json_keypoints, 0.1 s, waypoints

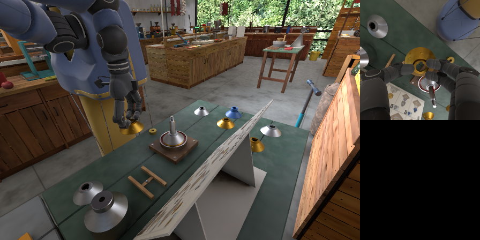R 533 -267 154, -1 -1 -100, -50 87 0, 24, tips 0 -24 158, 15 22 160, -15 22 160. Base. Camera 977 -547 452, -53 67 -52, 80 60 -3
{"arm": {"points": [534.0, -266.4, 274.1, 543.9, -286.2, 154.2, 522.0, -248.4, 154.1], "thumb": [0.0, -23.8, 158.4], "index": [15.2, 22.4, 160.1], "middle": [-15.2, 22.4, 159.7]}, "base": [0.0, 0.0, 0.000]}

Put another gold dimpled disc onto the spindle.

{"arm": {"points": [574.4, -217.9, 302.5, 577.2, -232.4, 182.5, 568.9, -204.5, 182.4], "thumb": [0.0, -18.6, 156.1], "index": [15.2, 18.1, 158.6], "middle": [-15.2, 17.3, 157.4]}, "base": [-0.2, 0.1, -0.001]}
